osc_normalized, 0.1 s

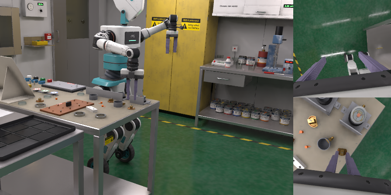R 518 -560 68, 0 1 -100, 91 42 0, 28. L 382 220 272, 0 0 -100, 0 -100 0, 128. Base. Camera 1421 -1969 512, -48 84 -25, 86 50 5

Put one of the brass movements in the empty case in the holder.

[0.000, 0.001, -0.029, 0.000, 0.000, 0.000, 0.56, 0.000, 0.000, 0.000, 0.000, 0.000, 0.000, -1.00, 0.000, 0.000, 0.000]
